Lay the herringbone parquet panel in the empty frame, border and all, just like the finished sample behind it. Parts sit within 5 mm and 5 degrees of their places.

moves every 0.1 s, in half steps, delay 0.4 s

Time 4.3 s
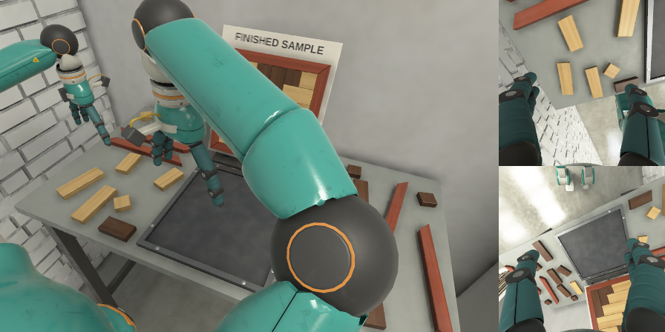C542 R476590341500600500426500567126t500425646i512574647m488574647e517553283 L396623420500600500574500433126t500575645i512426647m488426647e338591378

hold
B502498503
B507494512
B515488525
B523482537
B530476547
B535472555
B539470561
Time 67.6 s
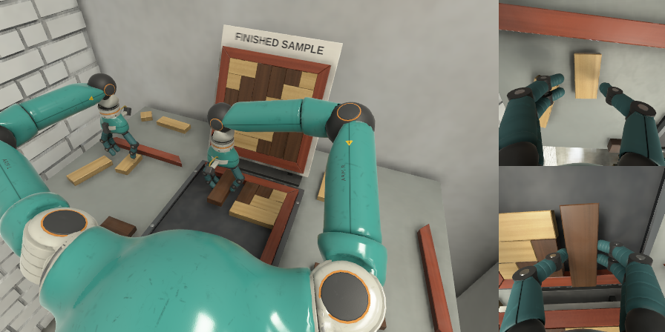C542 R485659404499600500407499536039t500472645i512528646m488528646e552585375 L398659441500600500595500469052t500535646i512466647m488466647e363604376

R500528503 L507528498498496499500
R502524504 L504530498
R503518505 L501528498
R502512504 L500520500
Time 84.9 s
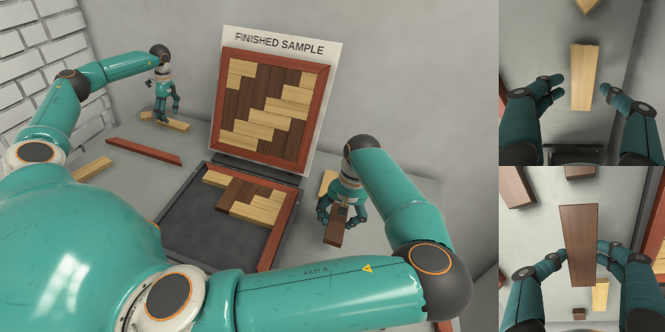C542 R558656371500600500407500536039t500471645i512527646m488527646e558589296 L423660502500600500540500592053t500536645i512466647m488466647e374606447

R374502479e491480539
R390506482m500489497
R412510484t500514496
R444516490
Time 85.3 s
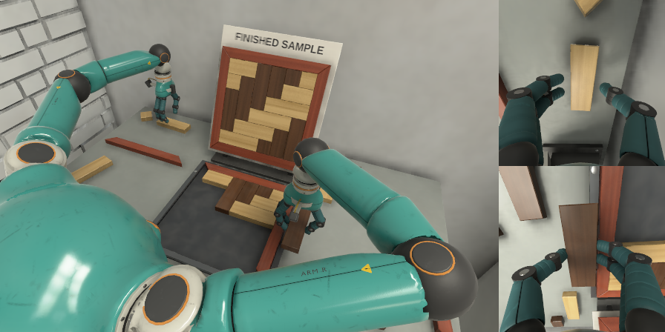C542 R531656365501600500407501537039t500471645i512527646m488528646e557586296 L423660502500600500540500592053t500536645i512466647m488466647e374606447

R473516495
R488512498
R497504500500500503500
R500500500
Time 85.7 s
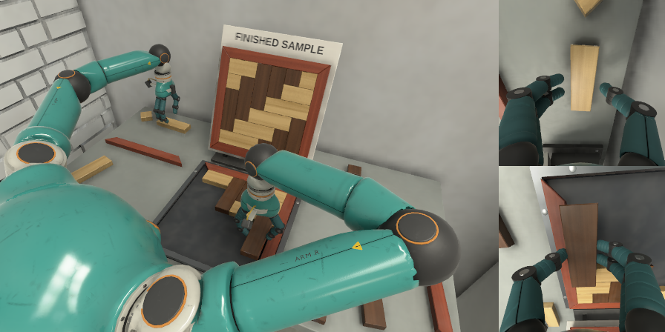C542 R508657361501600501407501537040t500471645i512528647m488528646e555583305 L423660502500600500540500592053t500536645i512466647m488466647e374606447

hold
hold
R500506503497500500500 L504502498
R501512506 L507504498
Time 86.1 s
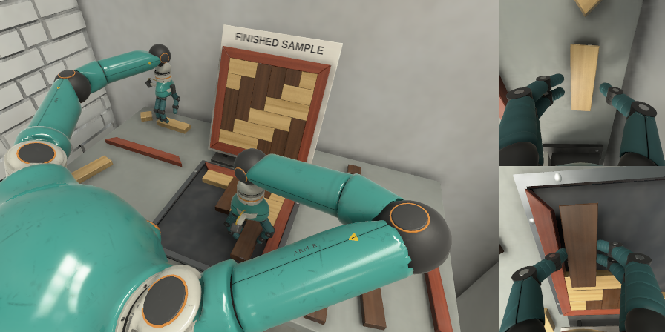C542 R504660361500600501407500537040t500471645i512528647m488528646e555584308 L423660502500600500540500592053t500536645i512466647m488466647e374606447

R501522506 L510512498500502500500
R502526504 L508520496
R502528504 L505528497
R502526507 L503532500
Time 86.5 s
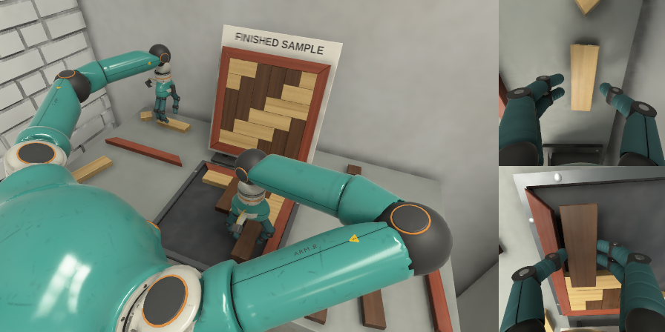C542 R504660361500600500407500537040t500471645i512528647m488528646e555584309 L423660502500600500540500592053t500536645i512466647m488466647e374606447

R501520506 L500528500
R502512504 L500518500
hold
L500502500
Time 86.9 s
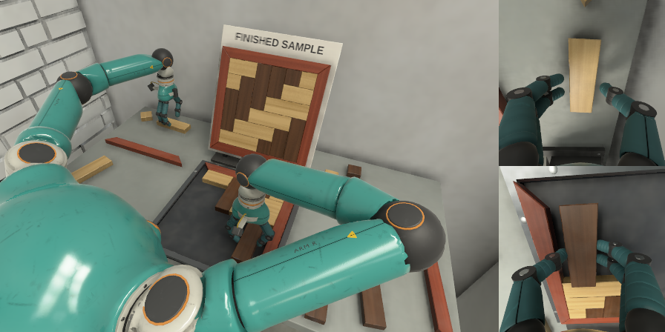C542 R504665362500600499407500537040t500471645i512528647m488528646e555587311 L425664502500600500541500591053t500536645i512466647m488466647e375608447

hold
hold
R502502501t500510497i500492498m500492498 L500502500t500496500i500504500m500504500
R500500503498500496500t500504499i500497499m500497499 Lt500495500i500505500m500505500
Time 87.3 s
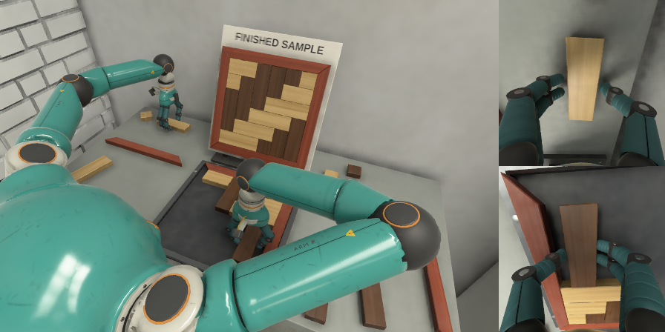C542 R505668363500600499407500537039t500471645i512528647m488528646e555588312 L425668502500600500541500591053t500536645i512466647m488466647e375610447

R500494503495500488500t500499500i500501500m500501500e486482530 Lm500505500
R497490503492500478500t500498500i500502500m500502500 Lt500495500i500505500m500505500
R496486505492500472500t500497500i500503500m500503500 Lt500495500i500505500m500505500
R497488503490500471500i500503500 Lt500498500i500502500m500502500
R505492497493500481500i500503500m500502500 L500494500t500490497i500507498m500507498
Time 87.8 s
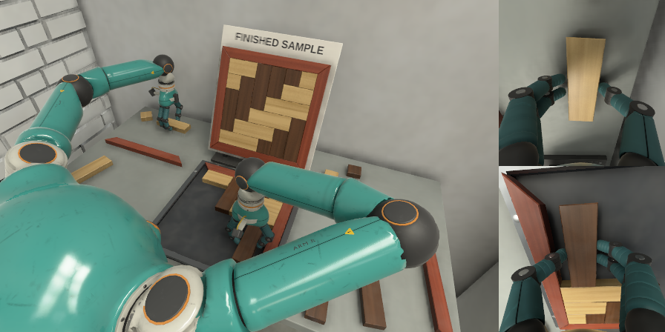C542 R505668363502600498407502537041t500470645i512528646m488528646e555588313 L425668501500600500540500591047t500532645i512469647m488469647e375610447

R514498493496500492500t500499500 L500488500t500482494i500513496m500513496
R520500491m500501500 L502476501t500481494i500514496m500514496
R523504491 L503466500i500514496m500515496
R522504492 L500468500i500514497m500514497
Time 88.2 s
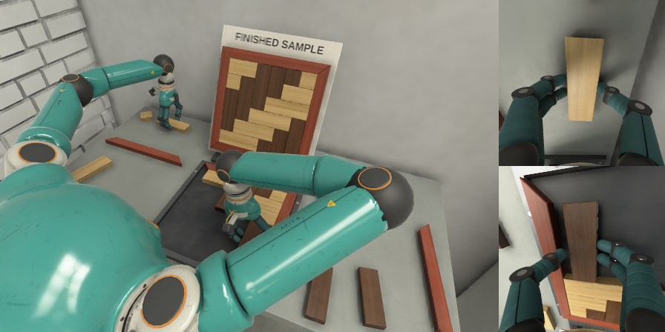C542 R505665363522597491410523536047t500467645i512532647m488531646e549583326 L425668502500600500541500591042t500530646i512471647m488472647e375610447

R516504493 L500478500t500483495i500513497
R508502496 L500488500m500513497
Lt500484496
hold
